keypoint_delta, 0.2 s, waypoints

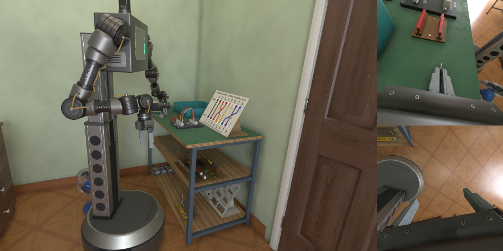R -189 401 1001, 10 98 -20, 52 -22 -82, 110. L -184 470 1903, 26 71 -66, -93 0 -36, 5. Base. Camera 1265, 1 28 96, 100 -5 0

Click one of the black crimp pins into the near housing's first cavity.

R500500500 L500490500505500502495500498 B500500500
